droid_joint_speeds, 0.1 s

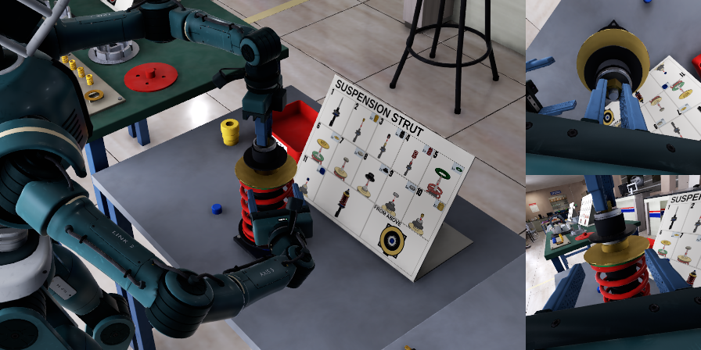R joints 57 50 -88 82 4 51 -124, 487 -101 972, 13 99 0, 99 -13 0, 80. L joints 86 9 -79 75 84 -99 28, 502 0 1041, -1 1 -100, 59 80 0, 18. Torso joints 447. Base. Camera 147 -1304 2022, 20 75 -63, 96 -29 -4

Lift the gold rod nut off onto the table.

[0.01, 0.00, 0.00, 0.00, 0.00, 0.00, 0.01, 0.27, -0.08, 0.00, 0.13, 0.00, -0.09, -0.07, 2.01, 0.92, -0.003, 0.000, 0.000, 0.00]
